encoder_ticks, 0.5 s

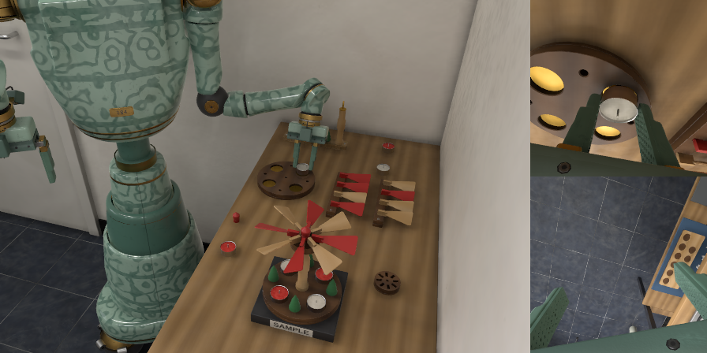R joints 100 38 -104 99 -114 96 -149, 469 -179 1100, 0 0 -100, 0 100 0, 110. L joints 5 -5 78 103 149 135 26, 184 487 842, 33 -20 -92, 50 87 -1, 37. Torso joints 449. Base. Camera 1282 119 1631, -79 18 -59, 22 97 0
3188,2477,865,3169,746,3137,351,110,2106,1996,2936,3222,3742,3578,2348,37,449,0,0,2048

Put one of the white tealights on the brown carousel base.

3187,2475,865,3168,746,3136,351,110,2140,1989,2968,3204,3711,3566,2315,34,450,0,0,2048
